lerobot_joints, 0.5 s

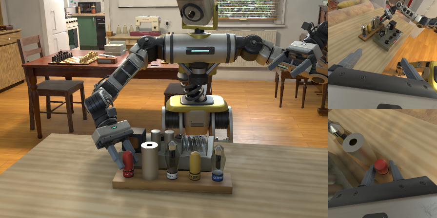R joints 53 33 -32 63 -106 64 -39, 655 -241 887, 52 50 -69, 70 -72 0, 40. L joints 34 67 0 111 -63 83 -32, 406 256 1107, 31 -77 -56, -93 -37 0, 110. Torso joints 374. Camera 1592 -98 1355, -95 -4 -31, -3 100 -1
{"right_j1.pos": 52.6, "right_j2.pos": 32.9, "right_j3.pos": -32.3, "right_j4.pos": 62.7, "right_j5.pos": -106.3, "right_j6.pos": 64.3, "right_j7.pos": -39.1, "right_grip.pos": 36, "left_j1.pos": 33.8, "left_j2.pos": 67.0, "left_j3.pos": 0.0, "left_j4.pos": 111.4, "left_j5.pos": -63.1, "left_j6.pos": 83.2, "left_j7.pos": -31.8, "left_grip.pos": 100, "t1.pos": 374.0}

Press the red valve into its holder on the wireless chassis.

{"right_j1.pos": 52.6, "right_j2.pos": 32.6, "right_j3.pos": -32.5, "right_j4.pos": 62.2, "right_j5.pos": -106.5, "right_j6.pos": 63.9, "right_j7.pos": -39.3, "right_grip.pos": 0, "left_j1.pos": 33.8, "left_j2.pos": 67.0, "left_j3.pos": 0.0, "left_j4.pos": 111.3, "left_j5.pos": -63.0, "left_j6.pos": 83.2, "left_j7.pos": -31.8, "left_grip.pos": 100, "t1.pos": 374.0}
